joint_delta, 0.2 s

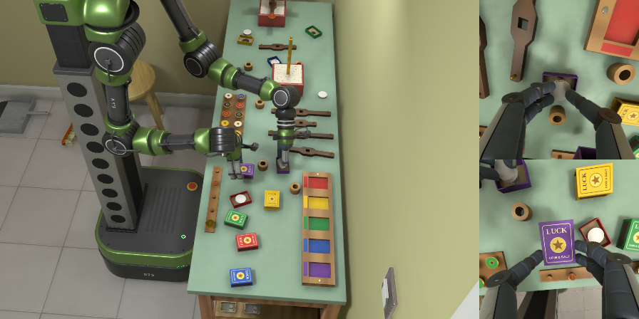R joints 10 -14 124 42 -103 90, 397 -198 837, 18 0 -98, -1 -100 0, 43, tips 0 -31 145, 12 30 146, -12 30 146. L joints -30 24 74 32 -74 124, 545 -118 810, 0 0 -100, 10 -99 0, 15, tips 0 18 145, 12 -14 147, -12 -14 147. Torso joints 610. Base. Camera 499 -1320 2259, -6 63 -77, 100 9 0

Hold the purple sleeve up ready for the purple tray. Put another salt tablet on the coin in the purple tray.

R500500500500500500485t500509498i500491498m500493499 L503497475505522482485t500490496i500507497m500508497 B500500500
